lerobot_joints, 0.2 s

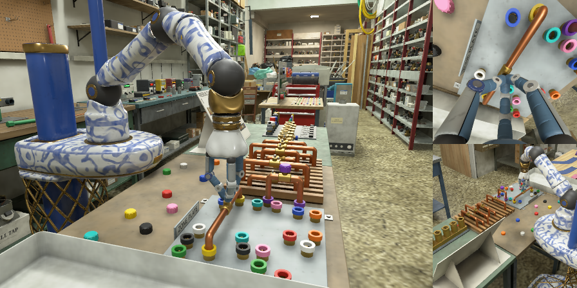R joints 8 52 -32 76 29 60 -45, 560 -258 66, 1 0 -100, 100 -1 1, 0, tips 0 -5 146, 5 4 147, -7 5 148. Torso joints 592. Base. Camera 734 -857 338, -30 92 -24, 95 31 -1
{"j1.pos": 8.5, "j2.pos": 52.0, "j3.pos": -32.1, "j4.pos": 75.9, "j5.pos": 28.9, "j6.pos": 59.9, "j7.pos": -44.6, "grip.pos": 0, "thumb_x.pos": 0.0, "thumb_y.pos": -5.2, "thumb_z.pos": 145.5, "index_x.pos": 5.1, "index_y.pos": 4.1, "index_z.pos": 147.4, "middle_x.pos": -6.6, "middle_y.pos": 4.5, "middle_z.pos": 147.8, "t1.pos": 592.4, "forward.pos": 0.0, "left.pos": 0.0, "turn_left.pos": 0.0}

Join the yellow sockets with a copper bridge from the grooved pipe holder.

{"j1.pos": 8.7, "j2.pos": 53.1, "j3.pos": -31.7, "j4.pos": 75.8, "j5.pos": 29.2, "j6.pos": 59.1, "j7.pos": -44.7, "grip.pos": 0, "thumb_x.pos": 0.0, "thumb_y.pos": 0.0, "thumb_z.pos": 143.5, "index_x.pos": -5.3, "index_y.pos": -3.3, "index_z.pos": 141.5, "middle_x.pos": 2.6, "middle_y.pos": -1.5, "middle_z.pos": 142.5, "t1.pos": 591.0, "forward.pos": -0.1, "left.pos": 0.0, "turn_left.pos": 0.0}
